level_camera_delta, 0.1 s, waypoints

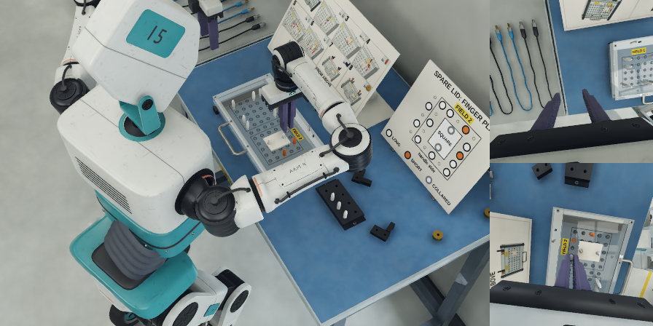R 64 1339 1072, 0 100 0, -89 0 -47, 8. L -151 1274 1347, 0 100 0, 46 0 -89, 56. Base. Camera 1402, -3 82 58, 100 4 0

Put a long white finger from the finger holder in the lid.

R500509500500500499492 L500500500500500500500 B500500500
